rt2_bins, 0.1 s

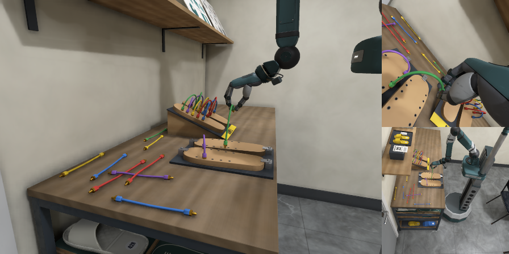R 490 23 176, 27 -12 -96, 95 20 24, 4, tips 15 38 124, 24 56 125, 6 58 126. Base. Camera 219 822 307, 48 -84 -25, -87 -50 1

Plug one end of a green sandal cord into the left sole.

0 130 147 127 130 128 136 255 128 128 128 128 128 128 128 128 128 128 128 128
